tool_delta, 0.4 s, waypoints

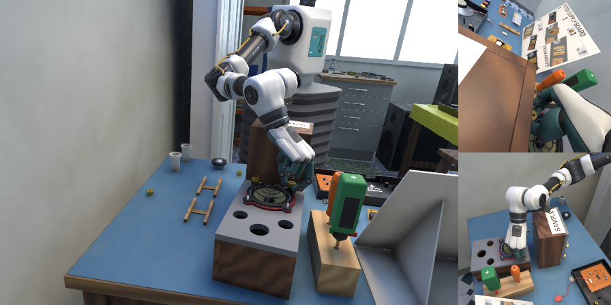R 165 321 652, -6 100 4, 83 7 -56, 14, tips 14 35 123, 24 64 125, 6 63 125, -10 43 56, -22 42 51. Base. Camera 456, 2 36 93, 100 -7 0

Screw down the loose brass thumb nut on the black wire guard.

R499501500500494418499t500501500i500499500m500499499r499500501l501499501 B500500500
